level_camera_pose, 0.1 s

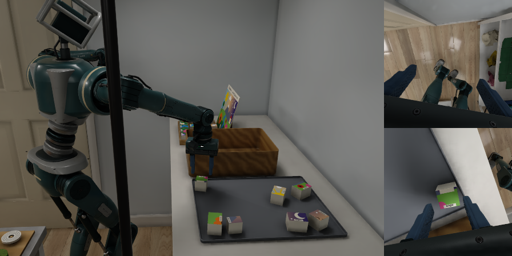R 42 552 1021, 1 100 -1, -98 1 18, 54. L -471 439 1702, 0 100 -1, 96 0 -27, 110. Base. Camera 630, 0 35 94, 100 -1 0
R511638505501600499402501518054 L382610676500600499596500473110 B500500500

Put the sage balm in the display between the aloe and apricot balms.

R510643505500600500402500519054
